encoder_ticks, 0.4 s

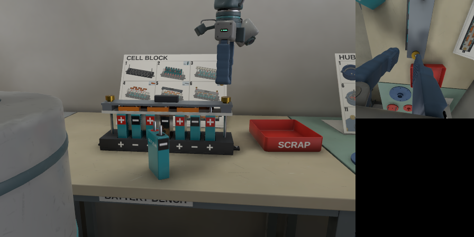R joints 53 43 87 0 51 61, 402 -491 1001, -1 2 -100, 91 -41 -2, 37. Torso joints 264. Base. Camera -311 -275 1079, 96 -11 -25, -12 -99 -1
2650,2533,3041,2050,2628,2748,37,264,0,0,2048

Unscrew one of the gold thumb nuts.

2644,2565,3010,2050,2615,2880,37,264,0,0,2048
